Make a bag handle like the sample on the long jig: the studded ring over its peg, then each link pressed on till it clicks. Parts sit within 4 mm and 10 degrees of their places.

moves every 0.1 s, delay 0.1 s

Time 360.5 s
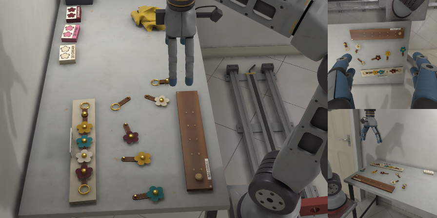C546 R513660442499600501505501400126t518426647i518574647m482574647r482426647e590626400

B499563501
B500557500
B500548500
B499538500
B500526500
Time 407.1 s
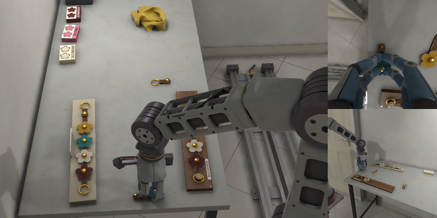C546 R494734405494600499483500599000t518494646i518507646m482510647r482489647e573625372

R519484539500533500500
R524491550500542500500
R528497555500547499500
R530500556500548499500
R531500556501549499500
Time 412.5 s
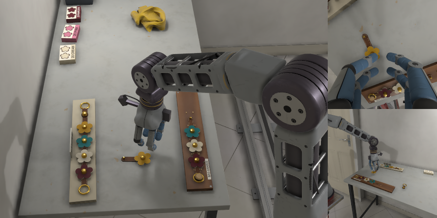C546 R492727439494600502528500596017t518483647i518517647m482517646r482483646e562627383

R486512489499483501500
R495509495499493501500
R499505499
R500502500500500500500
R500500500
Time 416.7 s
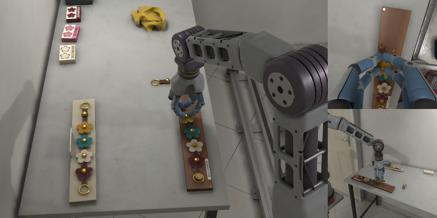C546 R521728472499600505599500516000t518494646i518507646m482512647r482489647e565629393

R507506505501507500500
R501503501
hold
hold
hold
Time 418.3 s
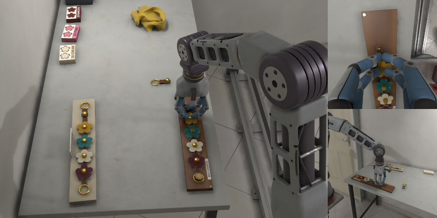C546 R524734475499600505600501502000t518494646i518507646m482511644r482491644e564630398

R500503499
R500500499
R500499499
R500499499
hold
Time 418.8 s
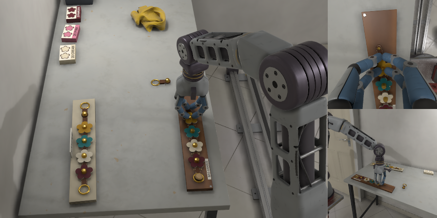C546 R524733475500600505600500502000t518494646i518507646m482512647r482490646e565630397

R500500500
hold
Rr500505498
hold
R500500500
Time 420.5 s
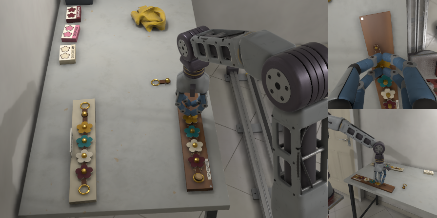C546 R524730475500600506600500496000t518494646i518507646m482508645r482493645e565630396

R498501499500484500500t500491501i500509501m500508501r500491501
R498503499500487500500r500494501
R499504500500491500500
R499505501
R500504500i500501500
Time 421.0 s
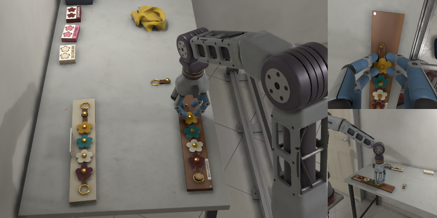C546 R523731474499600505598500519017t518483647i518516647m482516647r482484647e565630396

R500505500
R500505500
hold
hold
Rt500503500i500498500m500498500r500501500
Rt500506500i500495500m500495500r500505500
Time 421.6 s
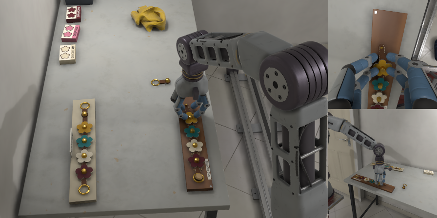C546 R523733475499600505598500520018t518483647i518517647m482517647r482483646e565630397

Ri500495500
Rt500506500i500494500m500500499
Rt500506500i500494500m500501500r500505500
Rt500506500i500494500r500505500
Rt500505500i500494500r500505500
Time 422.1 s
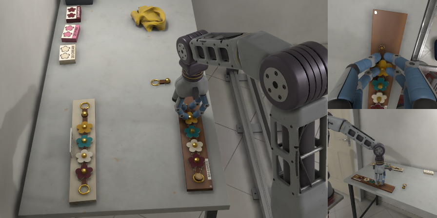C546 R523733475499600505598500520003t518491647i518510647m482515646r482487647e565630397

Rr500506500
Rt500503498i500496498m500496499r500504498
Rt500504497i500494496m500494498r500506497
Rt500506498i500493497m500493498r500506498
Rr500506498
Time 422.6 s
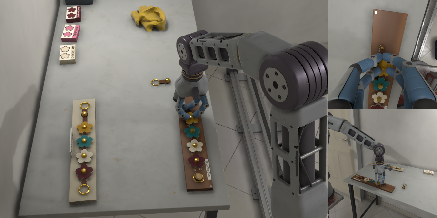C546 R523733475499600505598500520000t518494647i518507647m482515646r482490646e565630397

Rt500505498
hold
R501500500501501500500
R501500500501503500500t500504498i500493497
R501500500500506500500
R502500500500508500500t500504498i500494497
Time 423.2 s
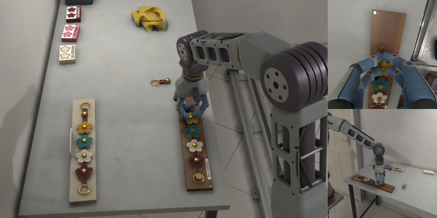C546 R523733475499600506598500518000t518495647i518507647m482514646r482490646e565630397

R502500500500508500500
R501500500500507500500t500504498
R500501500t500503498
hold
Ri500495498
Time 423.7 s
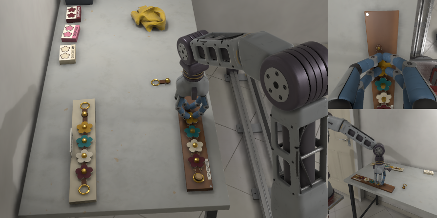C546 R523733475499600506600500507000t518495647i518507647m482513646r482490647e565630397

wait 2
R501500500t500502499i500497498m500496499r500504498
R501499500t500495499i500503499m500499499r500500499
R500498503t500489500i500510500m500503500r500495500
R498497508t500487500i500512500m500504500r500493500
R497498516t500491501i500509501m500504501
R495500523t500497500
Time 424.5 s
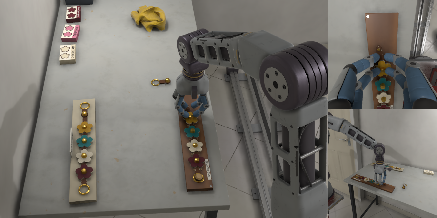C546 R523732476499600506600500507013t518485646i518514646m482515646r482487646e565630398

R495504523i500501500
R496506519
R498506512
R499506507
R501504503t500501500i500499500
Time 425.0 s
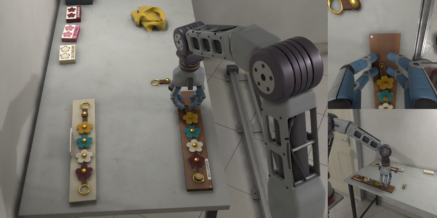C546 R521734486499600506600500507020t518482646i518518646m482517647r482483647e561634406

R504502501
R506500500
R506500500
hold
R501500500
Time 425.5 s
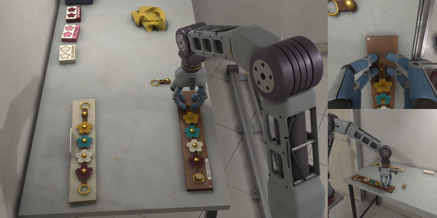C546 R523735487499600506600500507018t518483646i518517646m482517647r482483647e562634406

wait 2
R499498499
R498495497
R498493490
R500493483
R501495477
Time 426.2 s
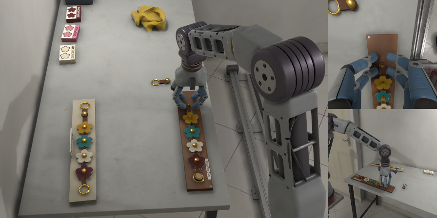C546 R523733485499600506600500507018t518483646i518517646m482517647r482483647e562633404

R501498475500501500500
R501501481
R501503489
R500504495
R500503498
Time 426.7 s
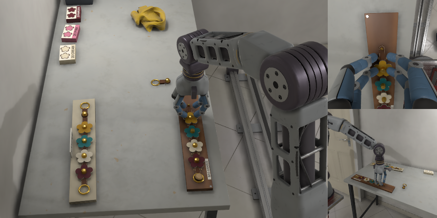C546 R524733475499600506600500506018t518483646i518517646m482517647r482483647e565630397

hold
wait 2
Rt500503500i500497500m500497500r500503500
Rt500504500i500495500m500495500r500505500
hold
Rt500504500i500495500m500495500r500505500
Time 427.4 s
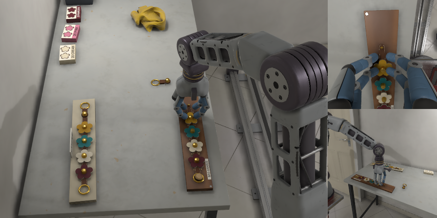C546 R524733474499600506600500506014t518485646i518515647m482515647r482485647e565630397

Rt500504500i500495500m500499500r500505500
Rt500504500i500495500m500500499r500506500
Rt500504500i500495500m500500499r500506499
Rt500504500i500495500r500507499
Rt500504500i500496500r500507499
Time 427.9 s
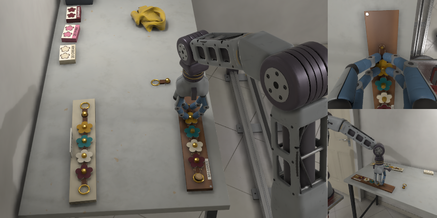C546 R523733475499600506600501506001t518491646i518508647m482515647r482488647e565630397

Rt500504500m500499500r500507499
Rt500501500i500498499r500503499
Rt500503498i500493497m500494498r500507497
Rm500494498
Rt500504498i500493497m500493498r500508497
hold
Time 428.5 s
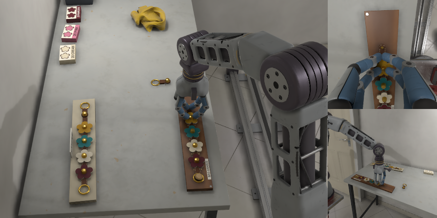C546 R523733475499600506600501506000t518493646i518505647m482514646r482490647e565630397

R500503500
R500507500
R501512500
R501520500
R501523500t500503499
R501522500
R501516500
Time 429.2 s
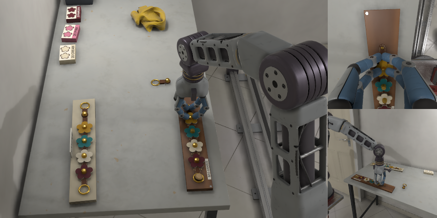C546 R523734475499600505600501506000t518493647i518505647m482514644r482490645e564630398

R501507499
R501501499m500494500
R501499499i500495498m500495500
R501499500
R501498500
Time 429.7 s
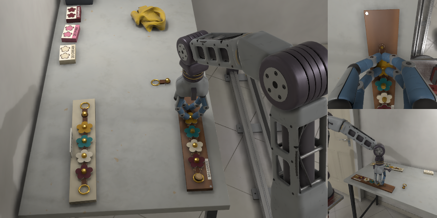C546 R523734474499600505600500506000t518493647i518505647m482513646r482490647e565630397

Rt500503498
R500499500
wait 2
Rt500502499
R500501500t500499500i500500499m500498499r500502499
R500500500t500492500i500509500m500503500r500495500
R500499500t500488500i500515500m500506500r500490500
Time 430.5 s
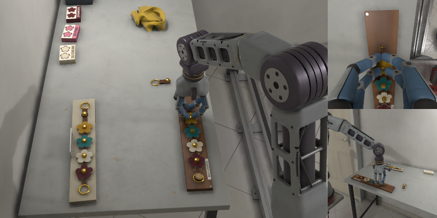C546 R523733474499600506600500506000t518492646i518505647m482513646r482491647e565630397

R500495500t500489500m500506500r500490499
R500491501500499500500r500493500
R497487506500494500500t500498500
R492486513501486500500i500501500
R485490524501474500500t500501500
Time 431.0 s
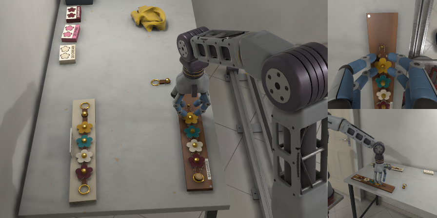C546 R523730475499600506600500509024t518480646i518520647m482519646r482481646e565630396

R479495533502464501500i500499500
R476499538502458501500
R476499539502456502500
R476501539501455502500
R477501539501454503500
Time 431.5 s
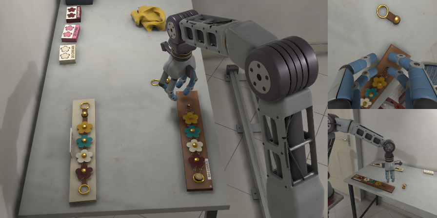C546 R512726491494600507575500566022t518481646i518519647m482519646r482481647e559635409

R477501538502454503500
R479502537502456503500
R482508531501462503500
R487513525500470502500
R493513514500481501500
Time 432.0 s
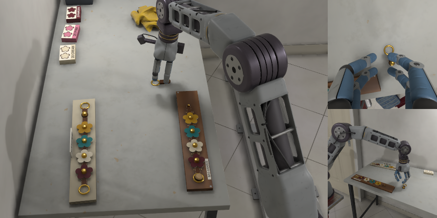C546 R501728510487599501508500600022t518481646i518519647m482519646r482481647e551648427

R497510506
R499504502501498501500
hold
R500500500500500500500
hold
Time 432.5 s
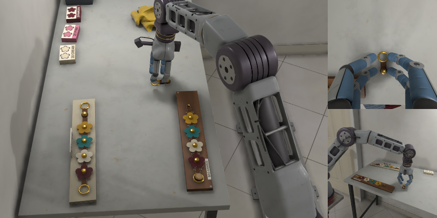C546 R499732514486599499491500600022t518481646i518519647m482519646r482481647e549652432

hold
R500507500
R499514501500499500500
R499515501
R500510501
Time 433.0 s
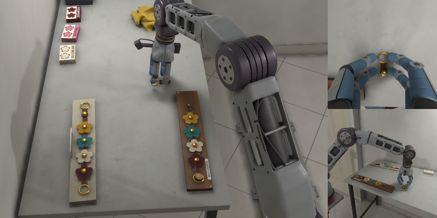C546 R499735514486599498490500600022t518481646i518519647m482519646r482481647e549653433

hold
R500502500
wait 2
Rt500501500i500498500m500499500r500502500
Rt500504500i500495500m500496500r500505500
Ri500495500
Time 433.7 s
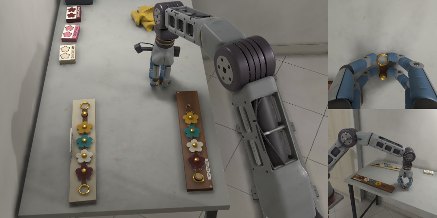C546 R499737514486599498490500599021t518481646i518518647m482519646r482482647e548654433

Rt500504500i500495500m500496500r500505500
Rt500504500i500495500m500496500r500505500
Rt500504500i500495500m500496500r500505500
Rt500504500i500495500m500496500r500502500
Rt500504501i500495500m500501500r500500499
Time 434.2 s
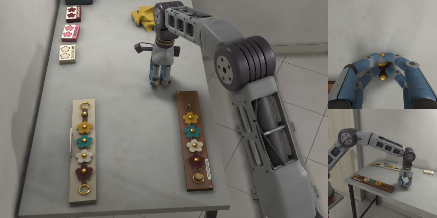C546 R499737514486599498490500599007t518488646i518511647m482514647r482487647e548654433

R500500500t500504501i500495500
Rt500504501i500495500
Rt500502499i500499499m500498499r500501499
Rt500504498i500495497m500493498r500506498
Rt500507496i500490495m500488496r500511497
Rt500506497i500491496m500490497r500509497
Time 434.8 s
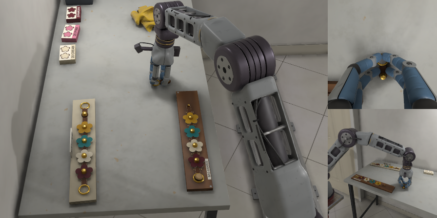C546 R499737514486599498490500599000t518493647i518506646m482514646r482488646e548654433

Rt500503499i500495498m500496499r500504499
hold
hold
R500496500
R500490499500501500500
R503481497500506500500
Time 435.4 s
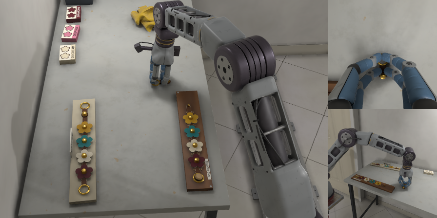C546 R499737514486599498490500599000t518493647i518505646m482511646r482491645e548653433

R506477494500514500500
R511479489500526500500t500503498i500496498
R516485484500536500500
R520492480500542500500
R522497478500545499500
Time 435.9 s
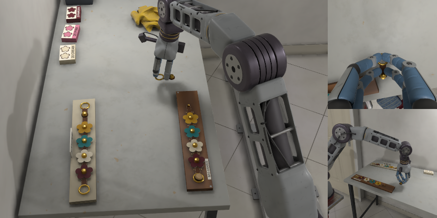C546 R503727510486599503524500597000t518493646i518505646m482511646r482491645e552646425

R523500478500546499500t500502499i500496499
R523500477500546499500
R524500476500546500500
R523501476500544500500
R521505480500538499500
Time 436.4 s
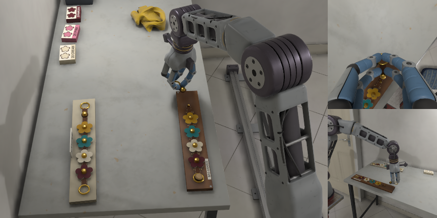C546 R515727499493599512587500549000t518492646i518505646m482511646r482491645e560636411

R516509484499530499500
R510509490499519500500
R505507495500509500500
hold
hold
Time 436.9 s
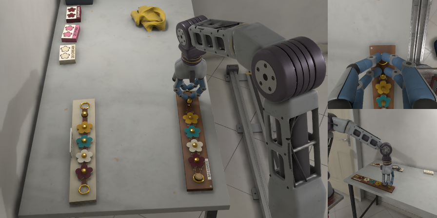C546 R523730492499599514600501506000t518492646i518505646m482511646r482491645e562633405

hold
Ri500497498
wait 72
R499502500500501500500
R499503500
R499505500
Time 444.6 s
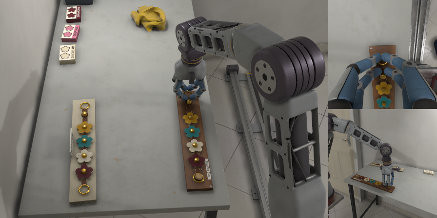C546 R522731492499599514600500505000t518492646i518505646m482511646r482491645e562633405

R500507500
R500510500
R500512501
R500518501
R500525501
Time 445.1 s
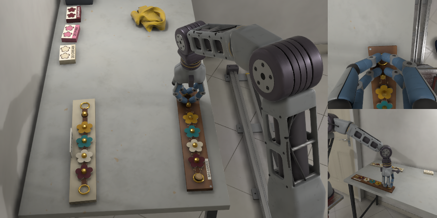C546 R522734492499599514600500505000t518492646i518505646m482511645r482491645e561634406

R500526501
R500523501
R500512500t500504498i500494498m500494501r500505501
R501502500t500508497i500489495m500489499r500510499
R500499499t500509497i500487495m500488498r500511498
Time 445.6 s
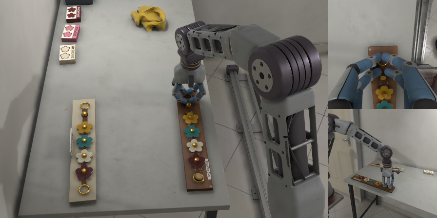C546 R522735492499599513600500505000t518493646i518505646m482511644r482490644e561634407

R500498500i500488494
R500498500t500509496i500487494r500512495
R500497500m500488495
hold
hold
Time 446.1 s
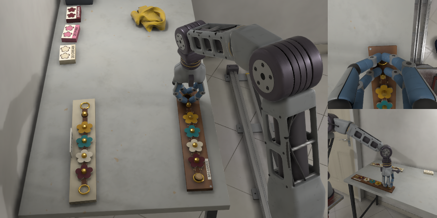C546 R522733492499599514600500505000t518494646i518505646m482510646r482491646e561634406

Rt500505497i500492496m500492497r500507497
Rt500502499i500497499m500497499r500503499
Rt500501499
R500501500t500495500i500504500m500502500r500497500
R500503500t500484501i500517501m500512501r500487501
R500501500t500478501i500525501m500519501r500480501
R500498500t500482500r500482501
